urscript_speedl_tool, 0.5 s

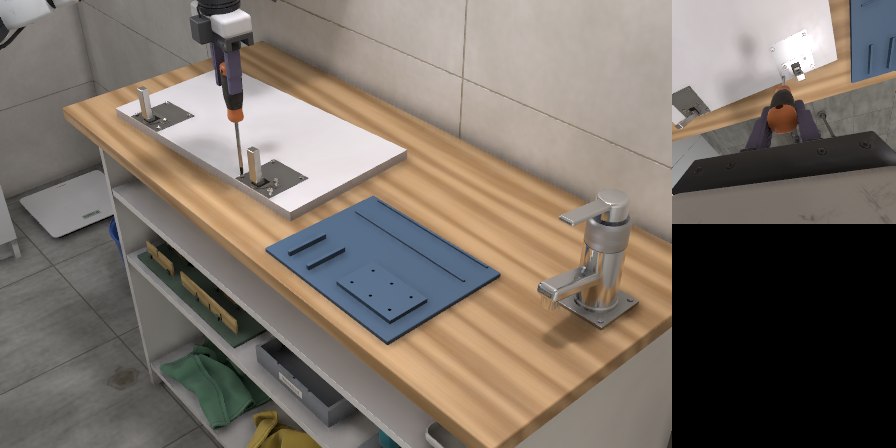R -191 579 1238, 0 100 0, 56 0 -83, 31. Camera 778, -2 57 82, 100 4 0

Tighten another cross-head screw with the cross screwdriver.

speedl(in_tool([0.001, 0.008, -0.001, 0.00, 0.01, -2.12]), a=5)
rq_move(205)
